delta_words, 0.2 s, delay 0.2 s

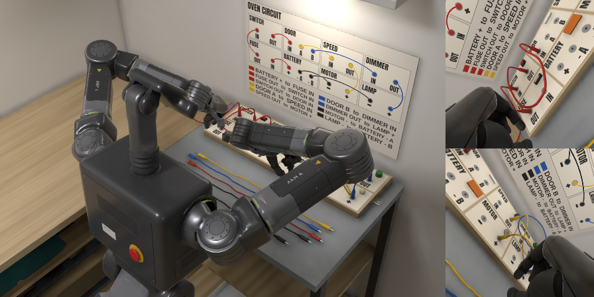R 135 1052 1107, 31 92 -23, 65 -3 76, 5, tips 15 32 124, 16 61 126, 7 43 74, -10 40 66, -21 39 59. L -88 1061 1359, -30 92 26, -74 -5 -67, 5, tips 15 -32 125, 16 -61 125, 7 -43 74, -10 -40 66, -21 -39 60. Base. Camera 1186, -3 65 76, 100 5 0

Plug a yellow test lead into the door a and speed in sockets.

R right 68 down 29 near 62 tipnear 12 tipright 14 open 1t501500500i500500500m500500500r500500500l501500500 L left 22 down 24 near 23 tipaway 14 ccw 3 tipleft 11 close 1t500500500i500500500m500500500l500500500 B500500500
